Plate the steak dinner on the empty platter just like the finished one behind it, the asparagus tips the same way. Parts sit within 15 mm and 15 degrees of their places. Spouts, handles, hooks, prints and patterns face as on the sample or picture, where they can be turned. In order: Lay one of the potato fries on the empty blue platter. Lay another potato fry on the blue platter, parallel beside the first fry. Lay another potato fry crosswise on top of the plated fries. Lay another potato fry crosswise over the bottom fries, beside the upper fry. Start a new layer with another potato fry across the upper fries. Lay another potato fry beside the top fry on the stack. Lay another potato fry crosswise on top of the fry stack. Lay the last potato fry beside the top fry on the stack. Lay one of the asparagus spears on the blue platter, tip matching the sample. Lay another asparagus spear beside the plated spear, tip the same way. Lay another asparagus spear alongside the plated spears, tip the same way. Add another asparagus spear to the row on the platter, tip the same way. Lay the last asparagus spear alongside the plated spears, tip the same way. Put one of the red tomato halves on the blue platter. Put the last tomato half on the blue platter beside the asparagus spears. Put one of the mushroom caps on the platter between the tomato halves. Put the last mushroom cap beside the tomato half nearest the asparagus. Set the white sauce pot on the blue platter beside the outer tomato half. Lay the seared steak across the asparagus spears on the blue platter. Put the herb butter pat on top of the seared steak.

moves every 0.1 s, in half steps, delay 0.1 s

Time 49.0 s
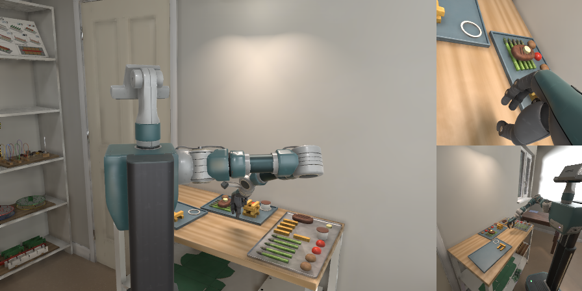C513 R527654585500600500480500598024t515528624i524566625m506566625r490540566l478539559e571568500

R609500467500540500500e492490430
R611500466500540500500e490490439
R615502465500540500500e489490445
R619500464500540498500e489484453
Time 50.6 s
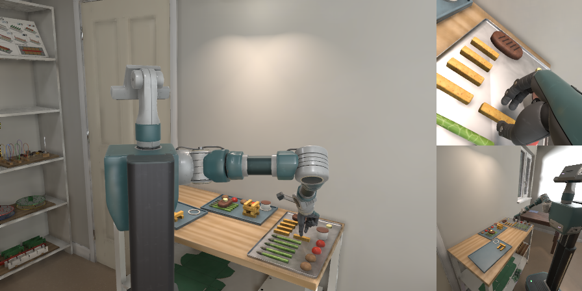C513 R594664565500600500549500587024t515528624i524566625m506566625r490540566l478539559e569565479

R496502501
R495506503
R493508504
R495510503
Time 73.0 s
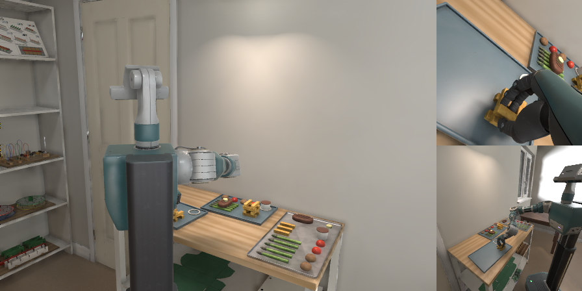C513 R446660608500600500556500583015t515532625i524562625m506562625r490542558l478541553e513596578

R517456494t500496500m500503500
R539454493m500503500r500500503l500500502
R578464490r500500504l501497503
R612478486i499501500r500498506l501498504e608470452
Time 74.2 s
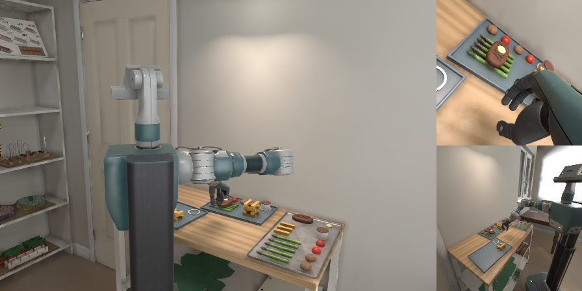C513 R505650602500600500554500584023t515528625i523566625m506566625r490540566l478539559e560581543

R637498487
R637498487502498500500
R637498487
R639498486502498500500e517478404
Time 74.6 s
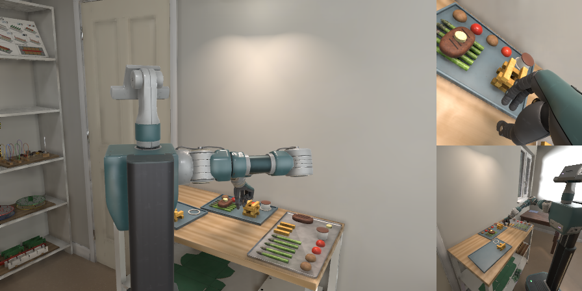C513 R533650600500600500552500585023t515528625i523566625m506566625r490540566l478539559e569574519

R639498486502498500500e509480416
R639500486
R638508484502498500500
R633520488
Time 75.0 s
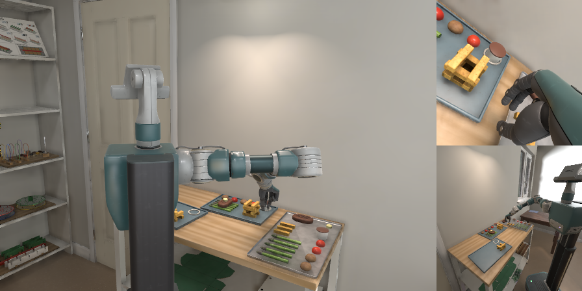C513 R562650597500600500551500586023t515528625i523566625m506566625r490540566l478539559e572570503

R619538489
R597554492
R558558495
R524552497501498498500
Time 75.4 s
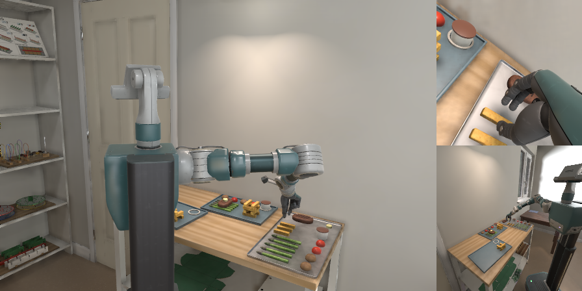C513 R584659595499600499550501587023t515528625i523566625m506566625r490540566l478539559e571567501

R503530497
R498512499
hold
hold
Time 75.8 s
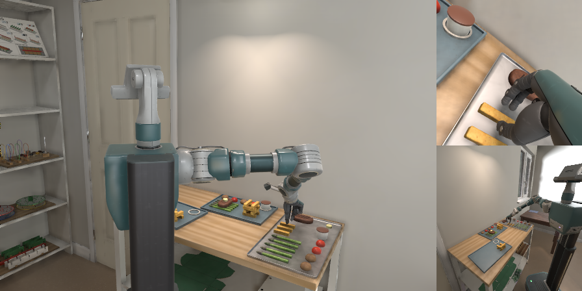C513 R586664595500600500549500587024t515528625i523566625m506566625r490540566l478539559e571569504

R498498499
R496500499
R494504499
R492508500
R494510499
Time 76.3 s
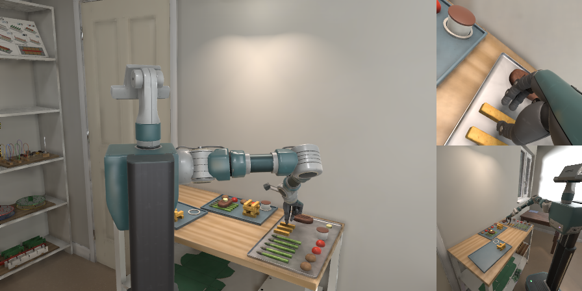C513 R586665595500600500549500587024t515528625i523566625m506566625r490540566l478539559e571569504

R498510499
R498512499
R498512499
R498512499
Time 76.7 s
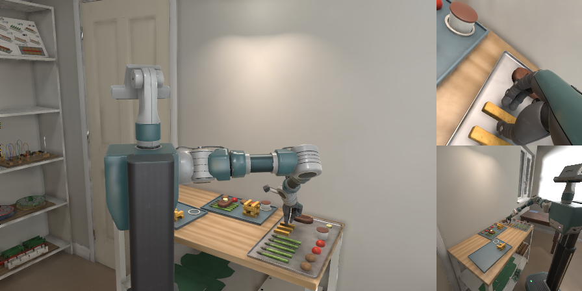C513 R585667595500600500549500587024t515528625i523566625m506566625r490540566l478539559e571570505

R500510498
R500510498
R502510500
R502510500
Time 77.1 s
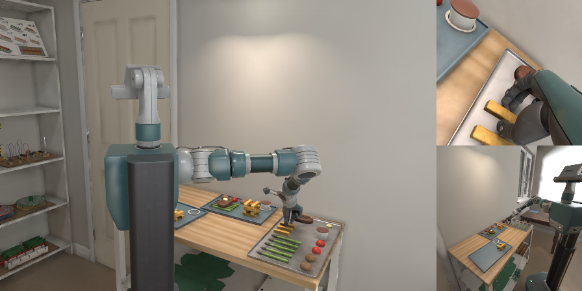C513 R585670595500600500549500587024t515528625i523566625m506566625r490540566l478539559e571570507

R500510500
R498498499
hold
hold
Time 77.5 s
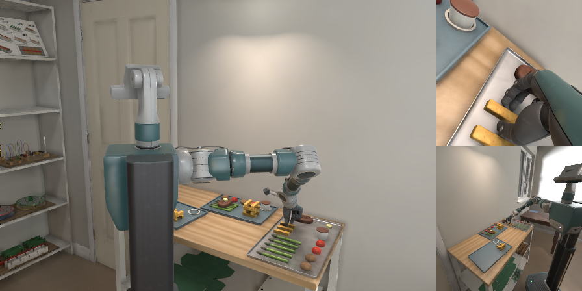C513 R586670595500600500549500587024t515528625i523566625m506566625r490540566l478539559e571570508

hold
hold
hold
Rt500504499i500498500m501497500
Rt500506499i500496500m501496500
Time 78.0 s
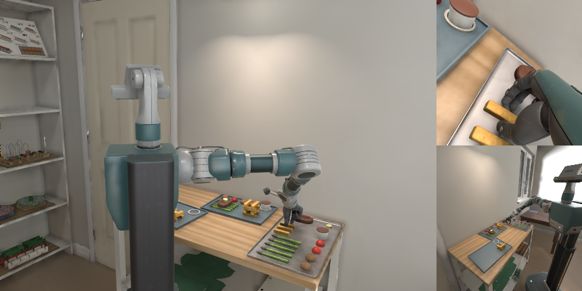C513 R586670596500600500549500587024t515528625i523566625m506566625r490540566l478539559e571570508

Rt500505500m500496500
Rt500503500i500496500m500495500
Rt500503500i500496500m500495500
Rt500499500i500496500m500501500
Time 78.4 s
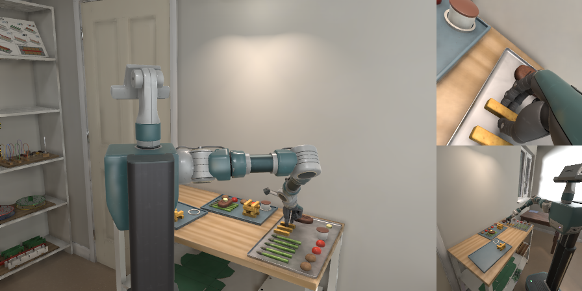C513 R586670596500600500549500587015t515532624i523562625m506561625r490540566l478539559e571570508

Rt500501500i500501500m500499500
Rt501506499i500499500m500497499r500500499l501500499
Rt501509497i500498499m500495498r500500497l501500497
Rt501508498
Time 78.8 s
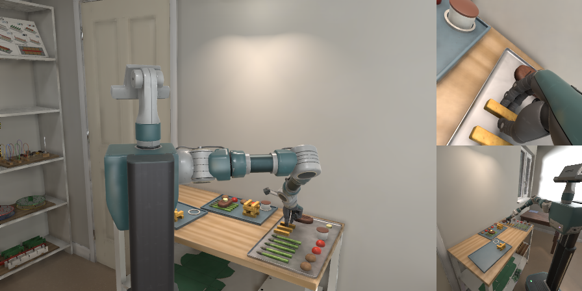C513 R586670596500600500549500587014t515533625i524561626m507560626r490540566l479539559e571570508

Ri499496499m499495498r500500497
Rr500500497l500500498
Rl500500498
Rt500508498m500496499r500500497l500500498
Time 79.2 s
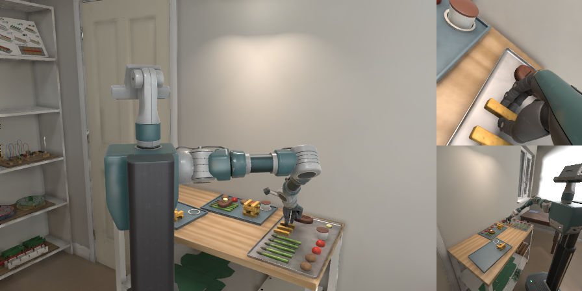C513 R586670596500600500549500587013t515533624i523560625m506560625r491540562l479539556e571570508

R498486499i500497499r500500497l500501498
R498468499
R483444498500502500500
R459422501r499501499l500501499
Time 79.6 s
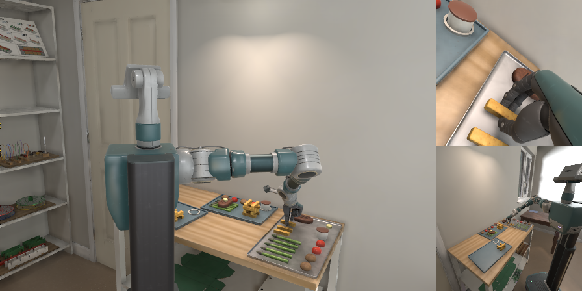C513 R586667596500600500549500587013t515533624i524560625m506560626r491540559l479540553e571570506

R424420507
R392434513
R368458516499502502500r500502499
R360476518
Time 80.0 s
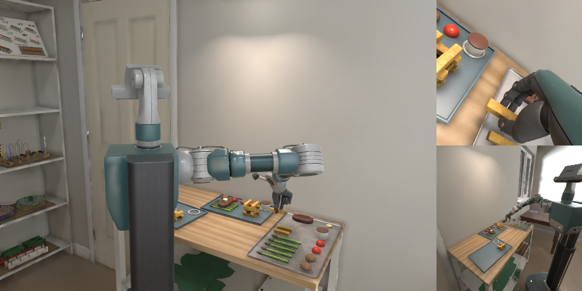C513 R570652597501600501550499586013t515533624i524560625m506560626r490541558l478541553e571567501

R358488518498504500500
R358496516
R356498517498502500500
R358500516498502500500
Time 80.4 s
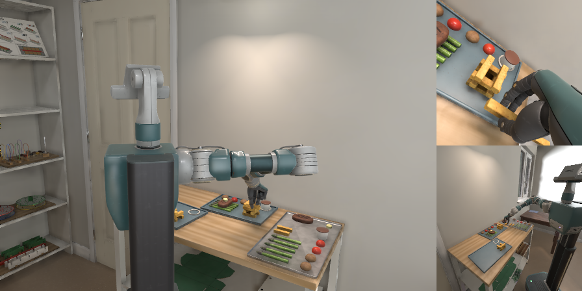C513 R542650601500600500552499585013t515533624i524560625m506560626r490543557l478541552e571571511

R358500518498504500500
R358500518
R358500516500504500500e445534619
R358500516
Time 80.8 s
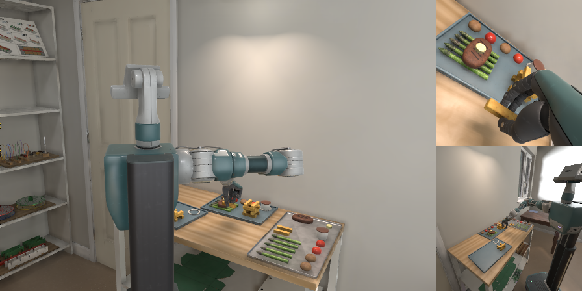C513 R513650606500600500554500584013t515533624i524560625m506560626r490543557l478541552e565578532

R360498518500502500500
R360500516498502500500
R360498516
R358498516500502500500e387522598
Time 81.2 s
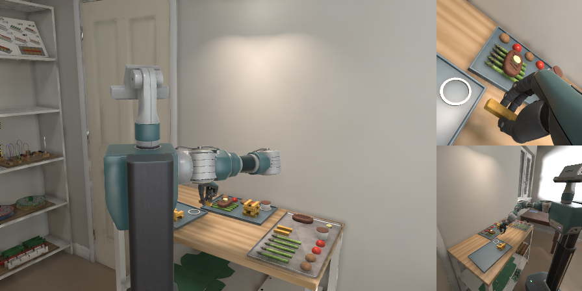C513 R485650609500600500556500583013t515533624i524560625m506560626r490543557l478541552e550585555

R366506517500502500500
R376518516500502500500
R408534509
R446540504500502500500
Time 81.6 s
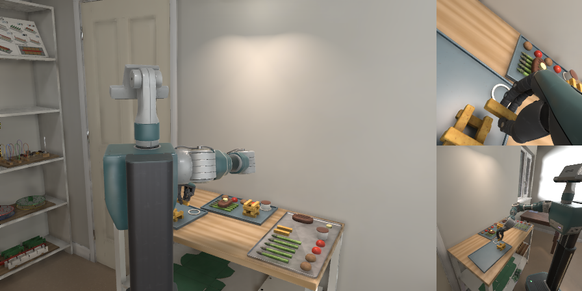C513 R459652613500600500557500582012t515533624i524560625m506560626r490543557l478541552e528590573

R478532501
hold
R498502499
hold
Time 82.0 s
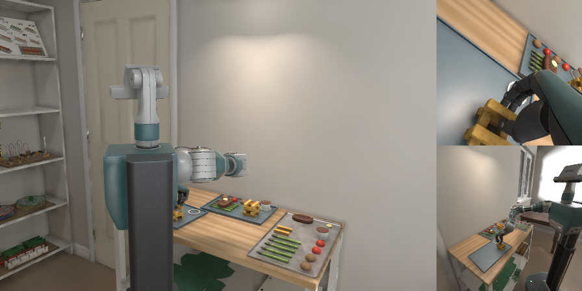C513 R455658614500600500558500581012t515533624i524560625m506560626r490543557l478541552e520594575

R500500498
hold
hold
hold
R501498498
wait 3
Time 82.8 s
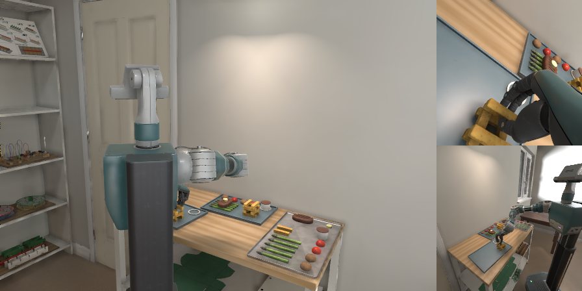C513 R455658614500600500558500581012t515533624i524560625m506560626r490543557l478541552e521594575

R497500497
R495504495
R495508495
R495510495
R499510496
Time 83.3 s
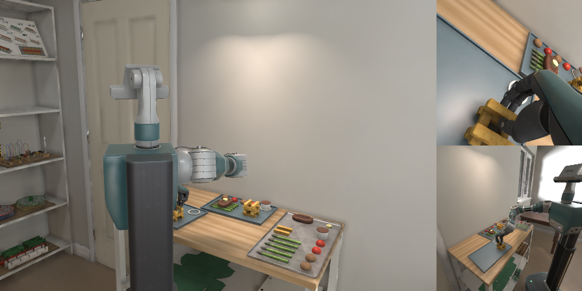C513 R455659613500600500558500582012t515533624i524560625m506560626r490543557l478541552e520595575

R501510498
R504510499
R502510500
R501510498
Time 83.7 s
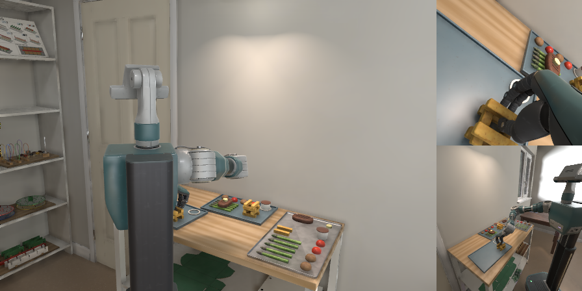C513 R455661613500600500558500582012t515533624i524560625m506560626r490543557l478541552e520596575

R500498498
hold
hold
hold
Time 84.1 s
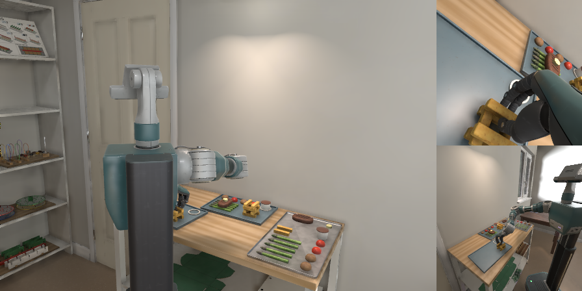C513 R455661614500600500558500582012t515533624i524560625m506560626r490543557l478541552e521596575

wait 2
R499498496t500505499i500498500m500497499
R499496496t500501500i500499500m500499500
R500492498t500499500i500501500m500501500
R500488498t500499500i500502500m500502500
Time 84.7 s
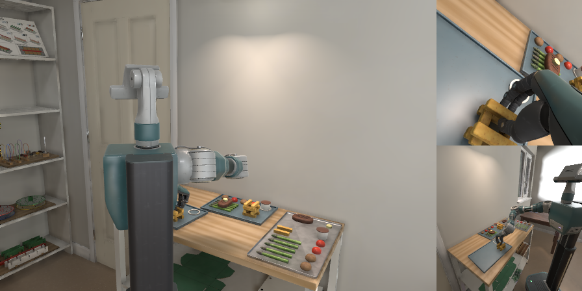C513 R455661613500600500558500582013t515532625i524560626m507560626r490543557l478541552e521596575

R500478498t500498500i500503500m500502500
R501466496t500498500i500503500m500503500
R517456494t500496500i500504500m500505500r500500502l500500502
R538454487r500498504l500500503
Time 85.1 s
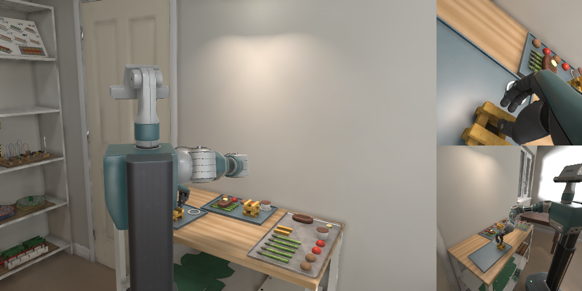C513 R456657613500600500558500581018t514530625i524563626m507562626r490543557l478541552e521594575

R577464480500498500500r500499504l500500503
R611478472r500498506l501498505e601466442
R633490469500498500500r500499505l501498503
R636496466500498500500r500499503l501499503
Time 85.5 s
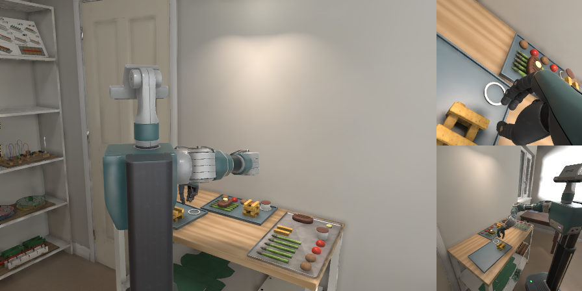C513 R466650611500600500557500582024t514527625i524566626m507567626r490541561l478541555e535589568

R634500467500496500500r500500502
R634500467l500500501
R634498469502496500500
R636498468
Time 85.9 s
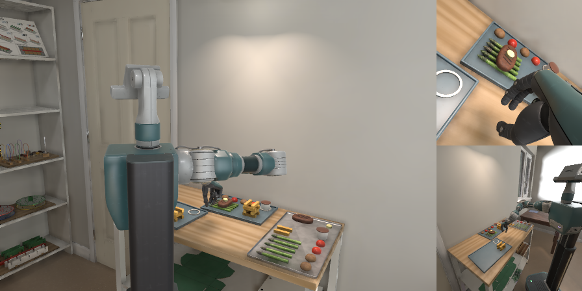C513 R497650604500600500555500583025t514527625i524566626m507567626r490540566l479539559e557583547

R636500468502496500500
R636500468
R636498468500496500500
R636498468e519462387
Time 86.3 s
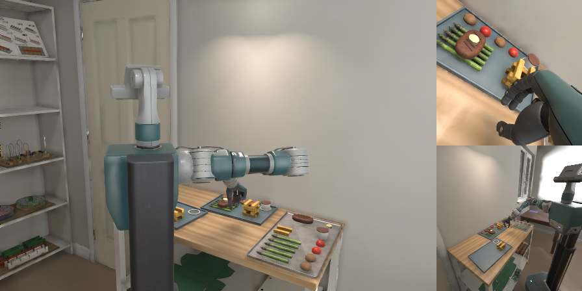C513 R525650598500600500553500585025t514527625i524566626m507567626r490540566l479539559e569574521

R636498468502498500500e510470393
R636500468502498500500e502470411
R636508468502498500500e498468429
R633518471502498500500e497474449
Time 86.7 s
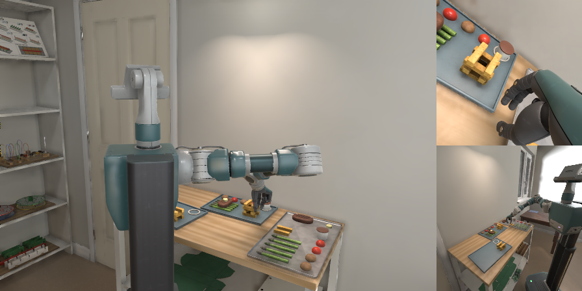C513 R553650592500600500551500586025t514527625i524566626m507567626r490540566l479539559e571567500

R617540475502498500500
R596556480
R559560488
R525552494
